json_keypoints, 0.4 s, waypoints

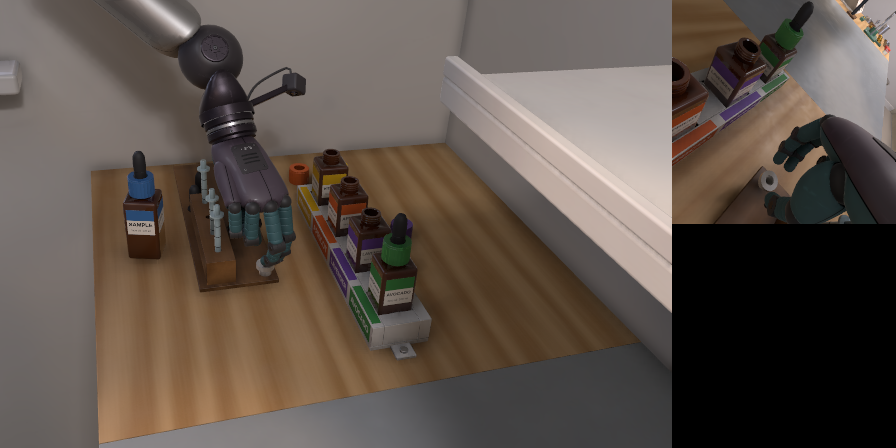R 466 -253 48, 0 0 -100, -38 -92 0, 29, tips 15 24 124, 23 69 125, 6 69 125, -10 40 66, -21 39 60. Base. Camera -84 -709 534, 71 46 -53, 57 -82 7
{"arm": {"points": [466.0, -253.0, 168.0, 475.6, -230.1, 48.0, 456.6, -275.8, 47.9], "thumb": [14.7, 24.5, 124.3], "index": [23.4, 68.9, 125.3], "middle": [6.3, 69.1, 125.5], "ring": [-9.8, 40.2, 65.9], "little": [-21.5, 39.3, 59.6]}, "base": [0.0, 0.0, 0.000]}

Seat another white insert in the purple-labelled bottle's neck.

{"arm": {"points": [466.5, -255.2, 146.3, 474.4, -236.4, 26.3, 458.9, -273.9, 26.2], "thumb": [14.7, 29.5, 124.3], "index": [23.4, 63.9, 125.3], "middle": [6.3, 64.0, 125.5], "ring": [-9.9, 40.2, 66.0], "little": [-21.3, 39.3, 59.7]}, "base": [-0.1, 0.0, 0.000]}
